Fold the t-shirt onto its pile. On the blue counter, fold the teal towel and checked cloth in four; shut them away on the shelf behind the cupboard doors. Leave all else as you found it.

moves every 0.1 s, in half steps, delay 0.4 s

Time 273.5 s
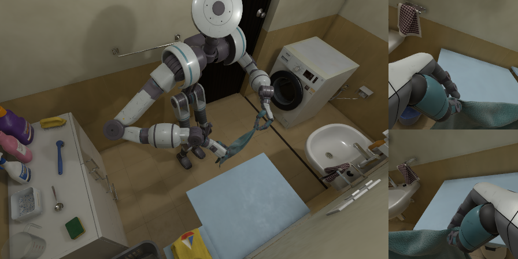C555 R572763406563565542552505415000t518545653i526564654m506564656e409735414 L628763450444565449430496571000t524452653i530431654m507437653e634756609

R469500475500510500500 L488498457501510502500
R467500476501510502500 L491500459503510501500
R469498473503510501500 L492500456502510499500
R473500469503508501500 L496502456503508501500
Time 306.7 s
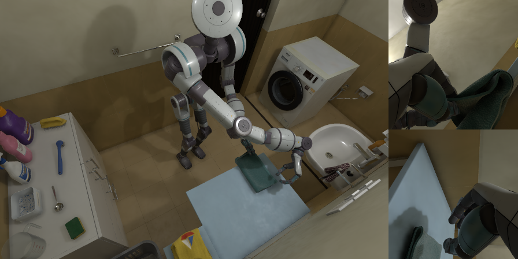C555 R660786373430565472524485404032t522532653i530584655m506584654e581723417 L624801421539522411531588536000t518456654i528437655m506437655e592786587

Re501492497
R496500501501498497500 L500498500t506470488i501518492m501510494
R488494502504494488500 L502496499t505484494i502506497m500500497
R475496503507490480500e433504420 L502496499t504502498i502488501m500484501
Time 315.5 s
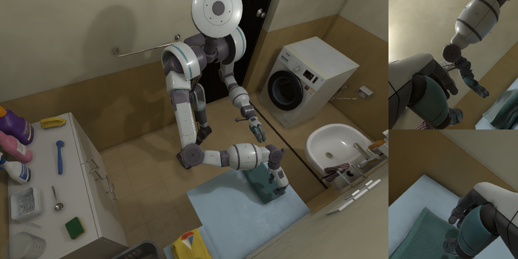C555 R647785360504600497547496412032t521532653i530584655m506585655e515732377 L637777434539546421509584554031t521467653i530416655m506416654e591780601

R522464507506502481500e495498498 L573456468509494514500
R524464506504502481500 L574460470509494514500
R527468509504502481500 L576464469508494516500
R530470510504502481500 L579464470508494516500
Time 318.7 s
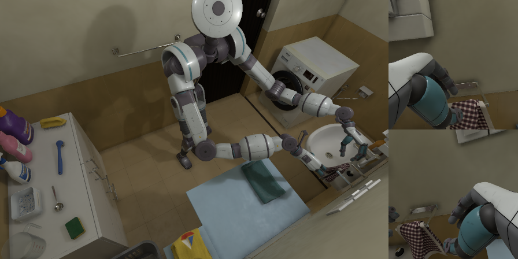C555 R698745376578562511528482406032t521532653i530584655m506585655e536745393 L745743391483580443439537570031t521467653i530416655m506416654e665743518

L502502489
L504504488
L505504490
L503504490
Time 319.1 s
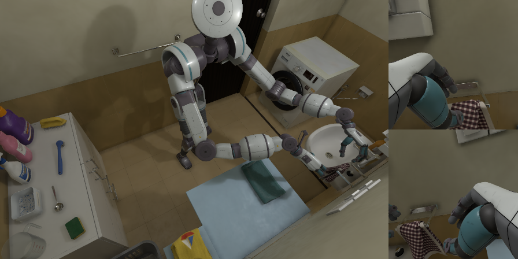C555 R698745376578562511528482406032t521532653i530584655m506585655e536745393 L746744389483580443439537570040t521472653i530412655m506412654e665743517

L501506491
L502506489
L502504489499500498500
L501506491
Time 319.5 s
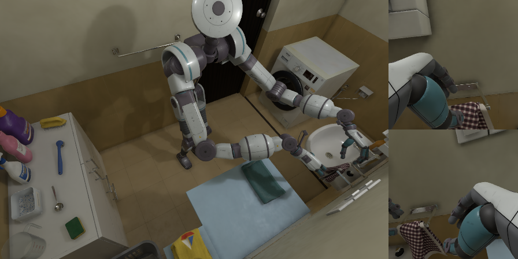C555 R698745376578562511528482406032t521532653i530584655m506585655e536745393 L747744387483580443439537570040t521472653i530412655m506411654e665741514

L500510494
L500512496
L500510496
L500510496
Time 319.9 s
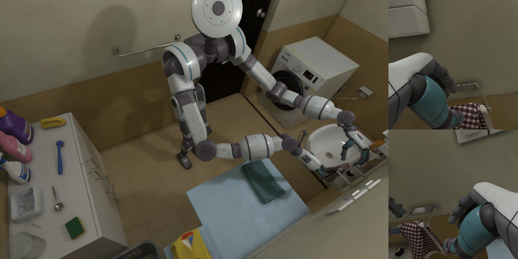C555 R698745376578562511528482406032t521532653i530584655m506585655e536745393 L747745384483580443439537570040t521472653i530412655m506411654e665741512

L500512496
L501512497
L499512498
L499512498
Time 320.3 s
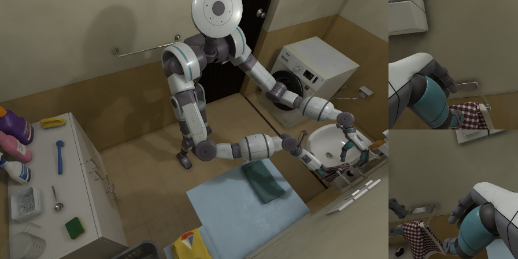C555 R698745376578562511528482406032t521532653i530584655m506585655e536745393 L747747383483580443439538570040t521472653i530412655m506411654e664741511

L499512498
L499512498
L499512498
L499512498
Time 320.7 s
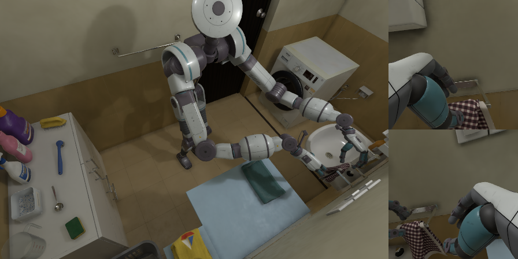C555 R698745376578562511528482406032t521532653i530584655m506585655e536745393 L747750383484580443439538570040t521472653i530412655m506411654e664741511

L499512498
L499512498
L499510498
L499506498
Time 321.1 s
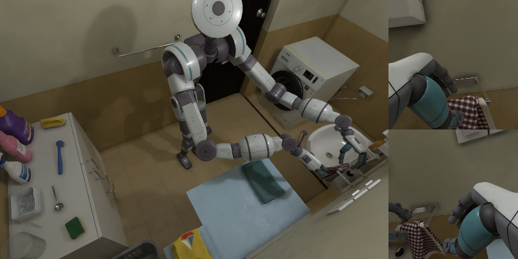C555 R698745376578562511528482406032t521532653i530584655m506585655e536745393 L747752382484580443439538570040t521472653i530412655m506411654e663742510

hold
hold
hold
Lt500498500i500501500
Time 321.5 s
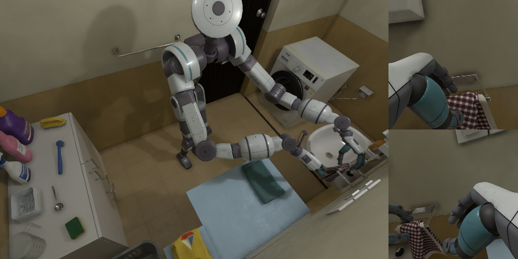C555 R698745376578562511528482406032t521532653i530584655m506585655e536745393 L747755382484580443439538570040t521472653i530412655m506411654e663743510

L502500499t500495500i500505500m500504500
L503500501t500494500
Lt500495500i500505500m500504500
L501500502502498499500t500496500i500505500m500504500
Lt500496500i500505500m500504500
Li500505500m500504500
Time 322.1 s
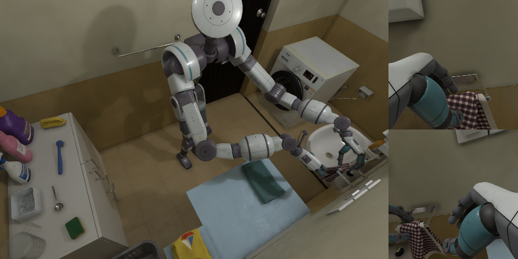C555 R698745376578562511528482406032t521532653i530584655m506585655e536745393 L747755382484580443439538570035t521469653i530414655m506413654e663743510

Lt500496500i500506500m500504500
Lt500496500i500506500m500504500
Lt500496500i500506500m500504500
Lt500496500i500507499m500504500
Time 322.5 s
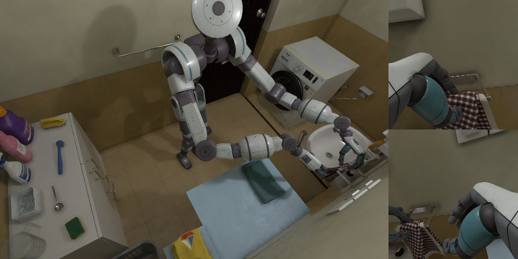C555 R698745376578562511528482406032t521532653i530584655m506585655e536745393 L747755382484581443439537570025t522464653i530420655m506418654e663743510

Lt500496500i500508499m500505500
Lt500495500i500503499m500505500
L500502500t500494500m500505500
Lt500498499m500506499
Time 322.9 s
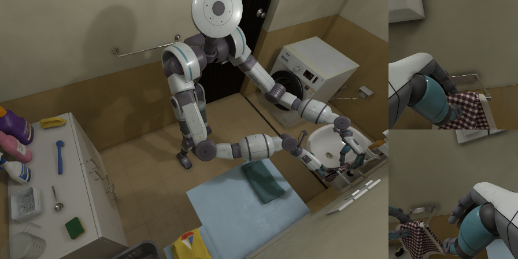C555 R698745376578562511528482406032t521532653i530584655m506585655e536745393 L747755382484581443439537570016t522460653i530425656m506422654e663743510

Lt500494498i500507498m500503498
Lt501490497i500510498m500505498
Lt501485496i500513497m500506497
Lt501484495i499513496
Lt501484496
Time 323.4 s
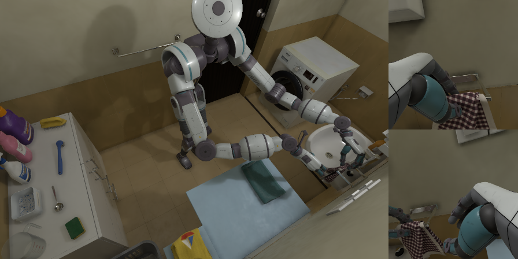C555 R698745376578562511528482406032t521532653i530584655m506585655e536745393 L747755382484581443439537570015t521460654i530425656m506424656e663742510

L500500500
L500496500
L500494500498500501500
hold
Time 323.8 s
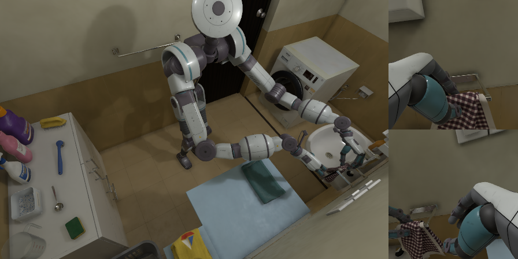C555 R698745376578562511528482406032t521532653i530584655m506585655e536745393 L747755382484581443439537570013t521459654i530426656m506425655e663742510

L501492502
L501490502500500500500
L501488502
L499488503
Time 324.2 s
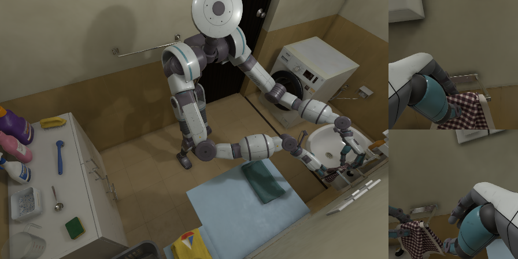C555 R698745376578562511528482406032t521532653i530584655m506585655e536745393 L747755382484581443439537570014t521460654i530426656m506425655e663742510

L499492503
L500498500
L501498497
R502502499 L501496497
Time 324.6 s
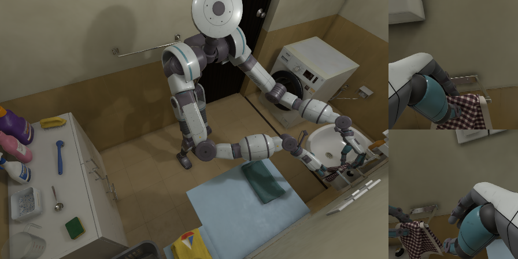C555 R698744376578562511528482406032t521532653i530584655m506585655e536745393 L747753382483581443439537570012t520460654i530429655m506425655e663742510

hold
L499496498
L499496498
L501496497m500506498
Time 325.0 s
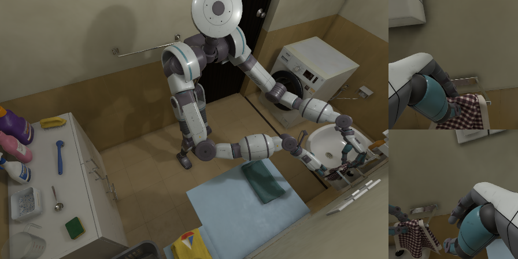C555 R698745376578562511528482406032t521532653i530584655m506585655e536745393 L747752382483581443439537570009t520458654i529434653m506424656e663741510

L501498497
L501500497
L500498500
L500496500498500501500
